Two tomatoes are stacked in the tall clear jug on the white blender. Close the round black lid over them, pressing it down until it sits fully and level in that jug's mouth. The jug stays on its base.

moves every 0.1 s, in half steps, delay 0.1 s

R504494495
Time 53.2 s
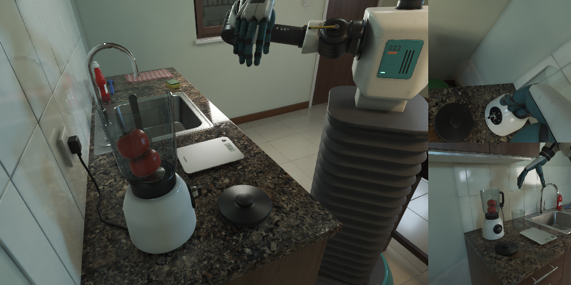C531 R525535405500600500461500408096t515488623i521606624m504606625r487607622l472604602e518529494

Rm500498500
Ri498500500m500481499r500489501l500498501
Ri496500500m500456485r500458494l502476507
Ri495500500m502444462r502436467l506446496
Rm502458456r503448447l507438468
Ri498500500m502481468r502475456l504462454
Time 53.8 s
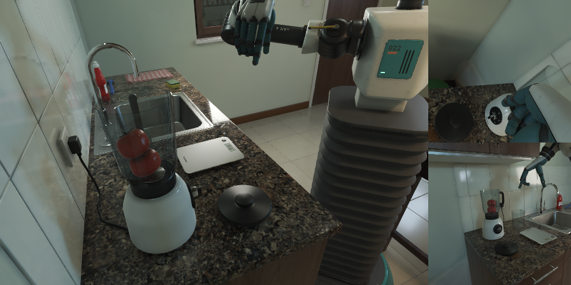C531 R525535405500600500461500408076t515488623i517605624m505553600r488551604l476564606e518529494

Rl502488462
Rm500499494l500500484
Rm500500495r500501495l501500494
R502496494l500500498
R500496494500502500500
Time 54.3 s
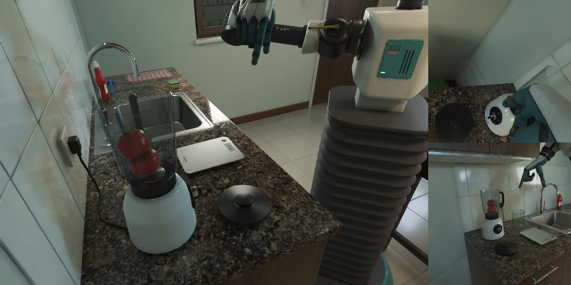C531 R525535405500600500461500408072t515488623i516605624m506543575r490540567l479539560e518530494

R496500492502504501500
R491502490501508503500
R487506489501512503500
R483510487500514504500
R479512488502518505500e502490505
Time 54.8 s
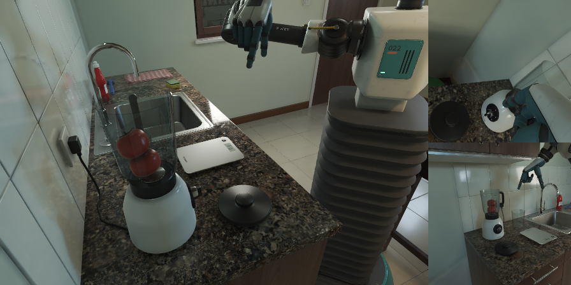C531 R522537404499600501455500411072t515488623i516605624m506543574r490540566l478539560e518529495

R473516486502520507500e505484504
R471518485502522507500e505482504
R470522482501522509500e501490498
R468522484500522511500e498486493
R466524483501522513500
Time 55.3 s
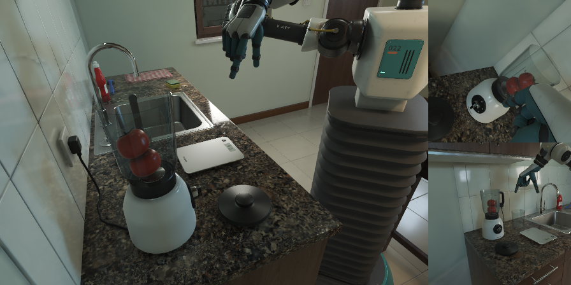C531 R514543402493600503440498420072t515488623i516605624m506543574r490540566l478539560e519525496

R467528481501522515500
R468530482500522517500
R472532479499518519500
R472532477499516521500
R478534474499512521500
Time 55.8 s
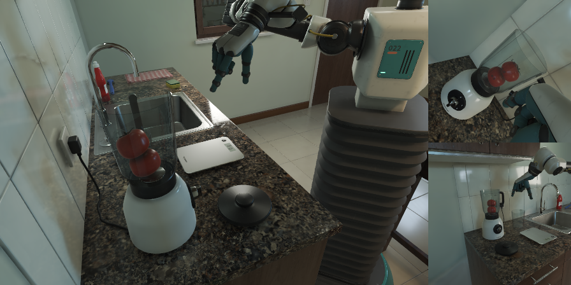C531 R505551398481598505428489432072t515488623i516605624m506543574r490540566l478539560e520518494

R484538475497508520500
R490540471497504520500
R497544469497500520500
R504546467497496520500
R512550468499492519500
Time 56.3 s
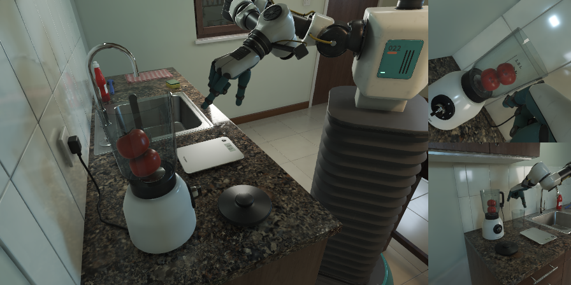C531 R501561392464593504428475435072t515488623i516605624m506543574r490540566l478539560e520511486

R515556471506484519500
R517558477514478520500
R519558479518474522500
R516554480520470527500
R514552480525468531500
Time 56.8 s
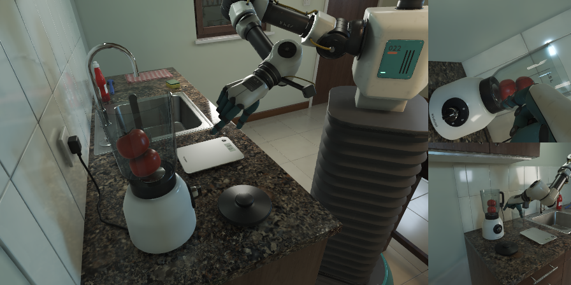C531 R503576386447585505445470422072t515488623i516605624m506543574r490540566l478539560e518508474

R514550480527466531500
R519548479527464530500
R524550481524464526500
R530552483523464524500
R533552485521466519500
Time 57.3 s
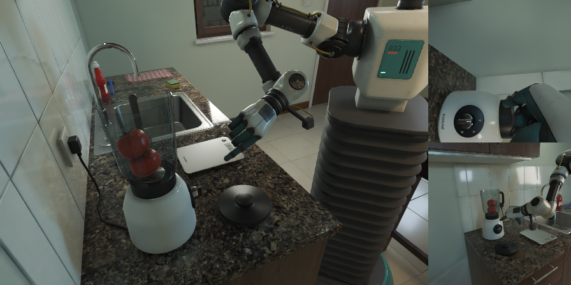C531 R507588381426568502478479405072t515488623i516605624m506543574r490540566l478539560e517508460

R537550488520468516500
R538546491518470515500
R536542494515472512500
R534536496513474511500
R529532496510478508500
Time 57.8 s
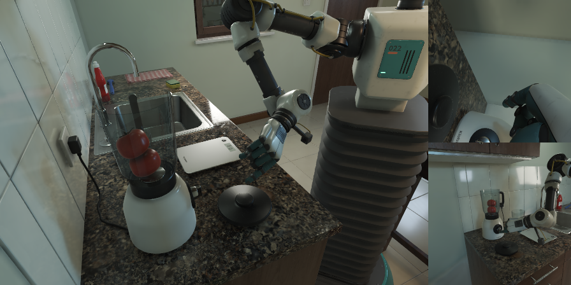C531 R515600378419558491506493400072t515488623i516605624m506543574r490540566l478539560e518512447

R526526499509482505500
R522520500507486505500
R517512500505490504500
R511506500
R506500500500498500500
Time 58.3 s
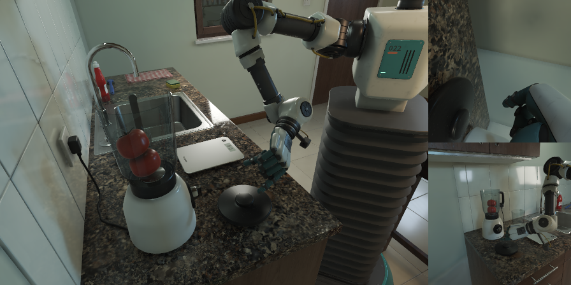C531 R520606377417554484519500402072t515488623i516605624m506543574r490540566l478539560e518515442

hold
hold
hold
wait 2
R504494500
hold
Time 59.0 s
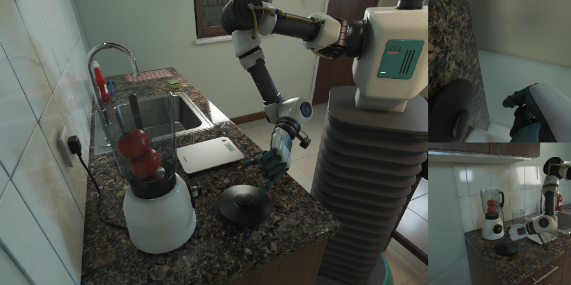C531 R520606377418554484519500402072t515488623i516605624m506543574r490540566l478539560e518515442

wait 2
R504498501
R504508501e497514507
R504526501e495532507
R503544499502500501500e494548504
R503548499e493556506
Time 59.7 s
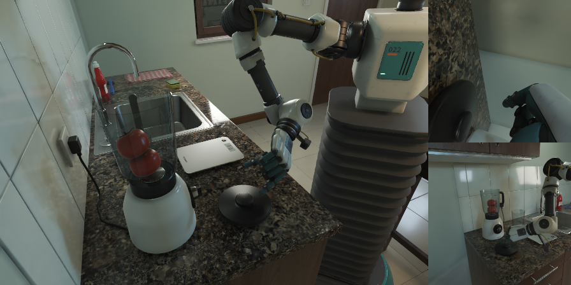C531 R520608378418555484519500402072t515488623i516605624m506543574r490540566l478539560e518517441

R503544499e491556512
R502532501e490550520
hold
hold
hold
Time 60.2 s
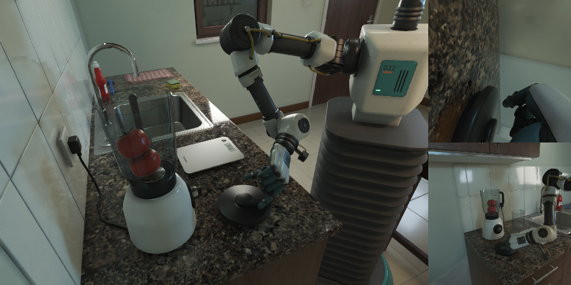C531 R520619377418555484519501402072t515488623i516605624m506543574r490540566l478539560e516529443

hold
hold
hold
R497498497500498500500t500505501i500496501
R492498493499496502500
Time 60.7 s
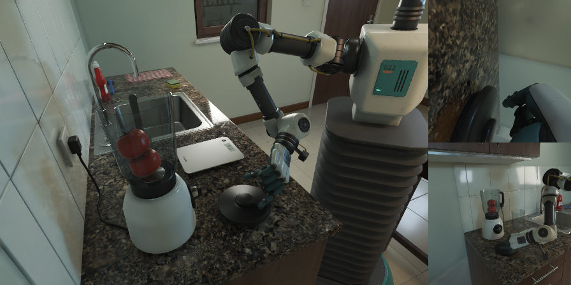C531 R520618377418554484519500402072t515488623i516605624m506543574r490540566l478539560e516529443

R489500489t500506501i500495501
R491500490499496502500t500507501i500492501
R492500493499494502500t500506500
R492502493499494502500t500505500i500495500
R494502493499494502500t500504500i500496500
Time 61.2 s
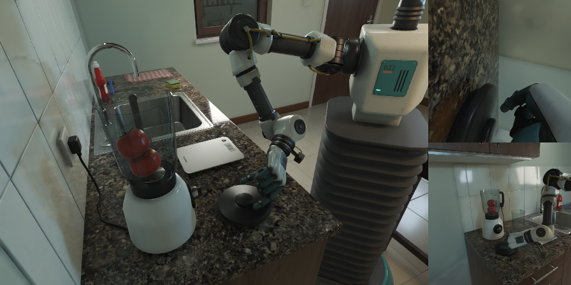C531 R517619375418553481523500403057t515497625i516595626m506543574r490540566l478539560e516529444

R494502493499496502500t499505500i499496500
R495502496499496502500t499505500i499495500
R495504496499496502500t500504500
R497504497499496502500t500504500i500496500
R499504497499494502500t500504500i500496500
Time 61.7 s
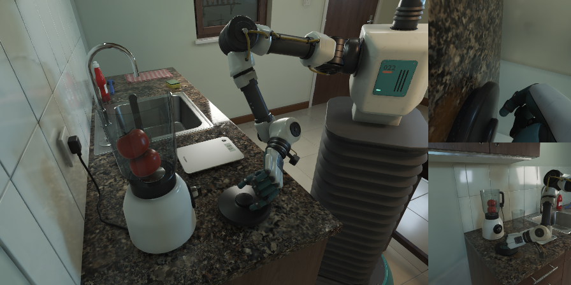C531 R515620374418552477526500404047t515504624i515589626m506543574r490540566l478539560e515530445

R500504500t500504500i500496500
R500504500499496502500t500504500i500496500
R500502500499496502500t500504500i500496500
R502502501499496502500t500504500i500496500
Rt500504500i500495500
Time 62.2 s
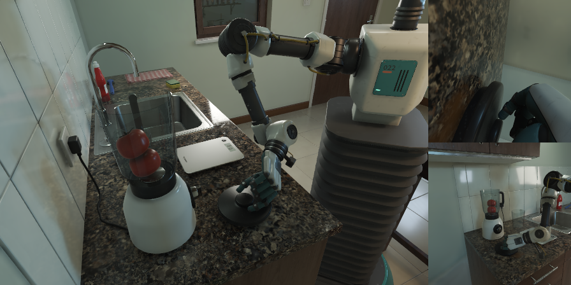C531 R514622373418551474530500405038t515510624i515583626m506543574r490540566l478539560e515532445

R504498501500498500500t500503500i500495500
Rt501503500i500495500
Rt501504500i500495500
Ri500494500
Rt501507500i501492499
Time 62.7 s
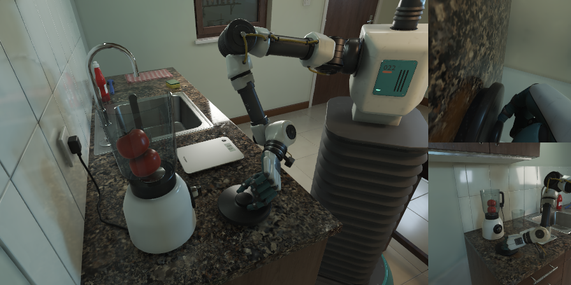C531 R514622373418551473532500405031t514514624i515577626m506543574r490540566l478539560e515532446

Rt502524496i503476494m500500498r500500498l501501498
Rt504540488i506462486m500500497r500500497
Rt505545484i506458482m500500497l501501497
Rt505546483i508457482m500500497r500500497
Ri508456481m500500497r500500497l501500498
R503486499m500500497r500500497l500500498
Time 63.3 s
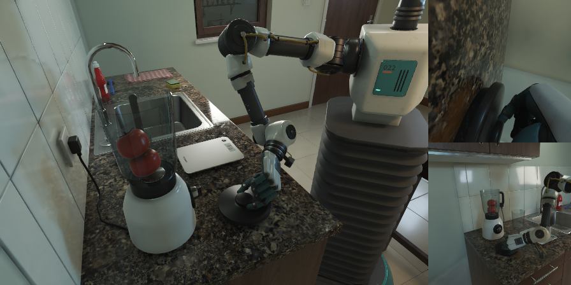C531 R514622373418551473532500405027t514517624i515575625m506543570r490540563l479540557e515532446

R503470499t504537488i506460485m500500497r500500497l500500498
R501442496498504499500t502528493i504467490m500500497r500500497l500500498
R500414494498512499500t502520496i503475494m500500497r500501497l500501498
R498392489499514502500t501525494i504471492m500500497r500501497l500501498
R496386483499514502500t502530492i504467490l500501498
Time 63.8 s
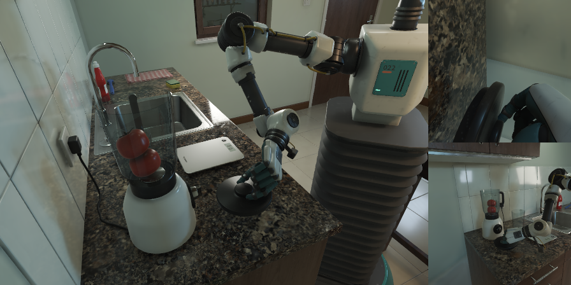C531 R514610372417551476527499404028t515516625i515576625m506543565r490540559l478541553e515529453

R494386483500512500500t503535490i505464488m500501498r500501498l500501498
R494386483500510500500t503539487i506460485
R494388483t504543485i505457482m500502499r500502499
R491386484499504502500t506545484i500455480
R492386486
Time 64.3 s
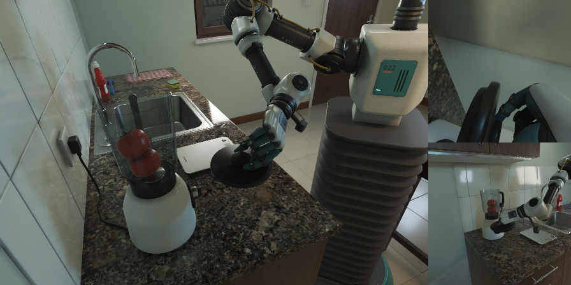C531 R511582368416551483519500402028t513517624i517575626m506545563r490542556l478542551e520514461

R493384489t507544483
R492384493
R492386499
R490386505
R488386510
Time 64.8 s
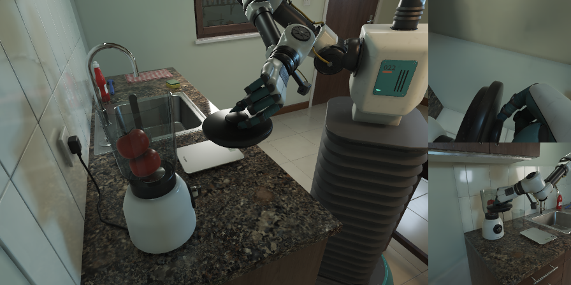C531 R508555366415551484519500402028t514518624i516577625m506545563r490542556l478542551e529500470

R481390516t506542484i506453480
R470394523500502500500
R449416517
R424442503500504500500
R405472486500504500500
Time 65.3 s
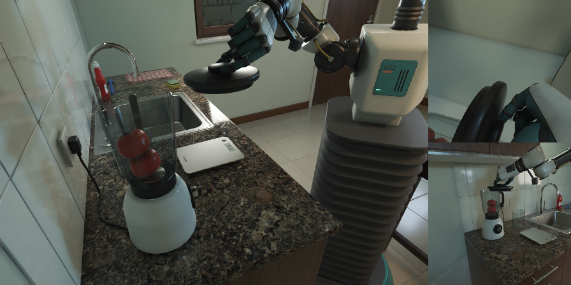C531 R499531370415551484518499402028t517518624i514576625m506545563r490542556l478542551e539492481

R396490470499506502500
R394498463499508502500
R399502462499510502500
R408502467499510502500t501542484
R420502474
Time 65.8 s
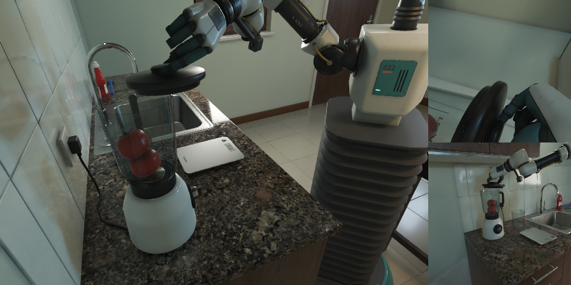C531 R473530363414551490511499401028t518518624i514576625m506545563r490542556l478542551e535493470

R439502481
R460500487
R479498494
hold
hold
